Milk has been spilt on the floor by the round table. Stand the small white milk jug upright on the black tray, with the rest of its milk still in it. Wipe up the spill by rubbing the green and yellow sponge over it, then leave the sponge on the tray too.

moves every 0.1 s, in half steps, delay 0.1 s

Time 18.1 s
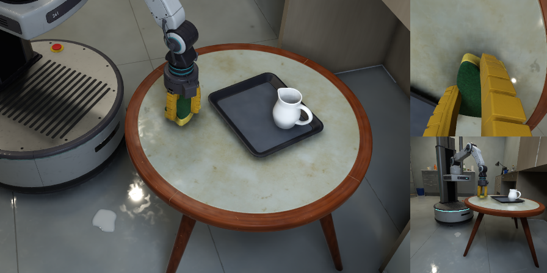C549 R490749492499600500400499510052e454638512

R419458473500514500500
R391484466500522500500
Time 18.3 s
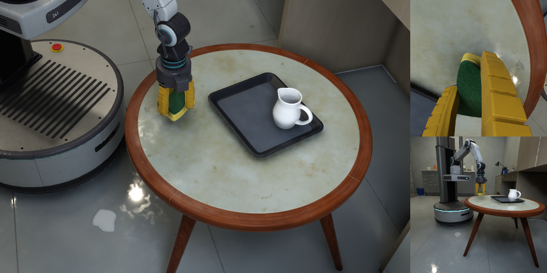C549 R484742490500600500401500513059e451630511

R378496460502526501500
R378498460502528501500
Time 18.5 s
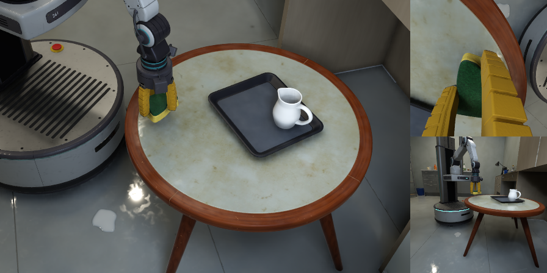C549 R471742486500600500403500522061e446624507

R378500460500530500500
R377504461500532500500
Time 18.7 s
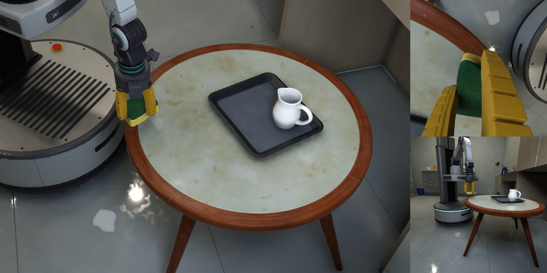C549 R458741481500600500405500533062e439621501

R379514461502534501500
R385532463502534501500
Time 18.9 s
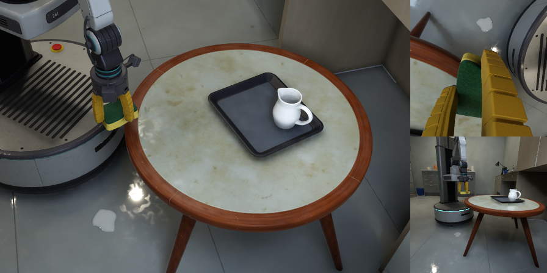C549 R445742477500600500410500544063e432619496

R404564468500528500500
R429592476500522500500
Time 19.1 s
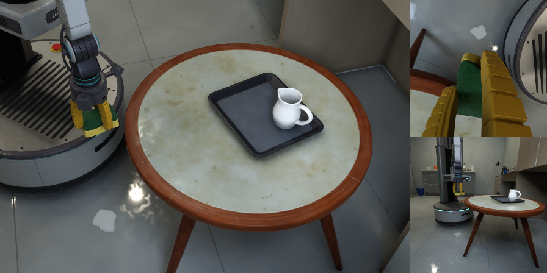C549 R433746473500600500416499555059e425620489

R459614487500514500500
R484626495
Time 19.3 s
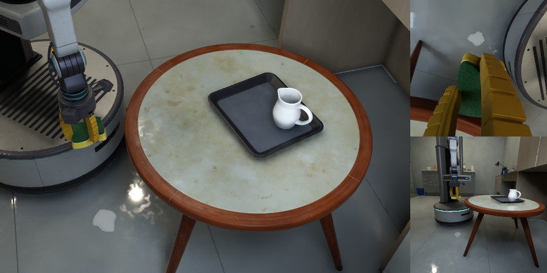C549 R426757471500600501420499561052e421628482

R496630499
R500628500
